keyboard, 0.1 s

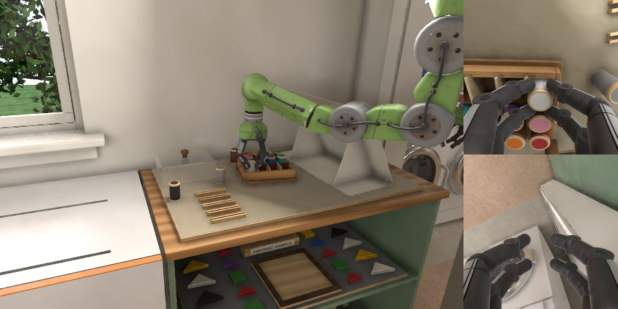R 871 413 1262, -13 96 26, -99 -14 1, 24, tips 18 -20 147, 18 20 147, -18 20 147, -18 -20 147. L 69 415 1030, -1 100 7, -99 0 -17, 13, tips 19 14 146, 18 -15 146, -18 -14 146, -18 12 146. Base. Camera 494, 0 35 94, 100 -1 0

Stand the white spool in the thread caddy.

R> x1 L> z2 thumb 0 2 0 index 0 -1 0 middle 0 -1 0 ring 0 1 0
